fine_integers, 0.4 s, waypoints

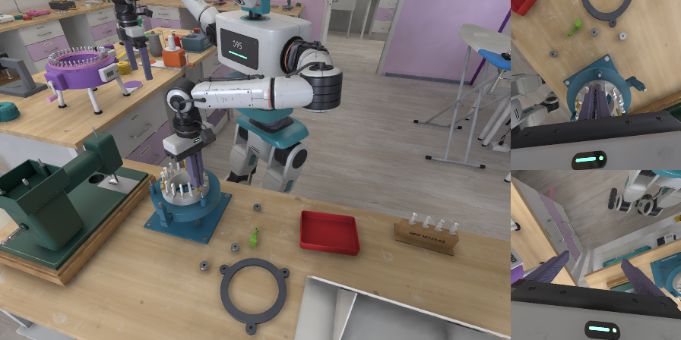R 375 -333 303, 0 0 -100, 0 100 0, 128. L 489 233 170, 0 0 -100, 99 17 0, 4. Base. Camera 744 759 685, -52 -57 -64, -75 66 2
37521,-33252,30286,6,-31414,-12,12800,48879,23300,17014,-20271,-23998,-19,393,0,0,0

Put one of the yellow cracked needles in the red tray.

37521,-33250,30290,6,-31414,-11,12800,48356,23778,25738,-20175,-24082,-4,4,-4,-2,-3
